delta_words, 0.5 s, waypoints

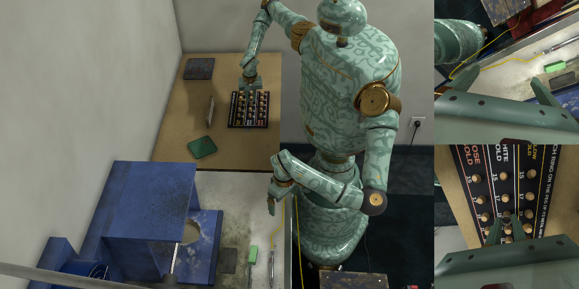R 37 1303 1539, -1 100 0, -100 -1 -4, 22. L 117 1219 865, 1 100 0, -72 0 -69, 110. Base. Camera 1358, -7 72 69, 100 10 0

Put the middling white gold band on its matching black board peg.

R left 1 down 7 close 22 L right 0 B500500500
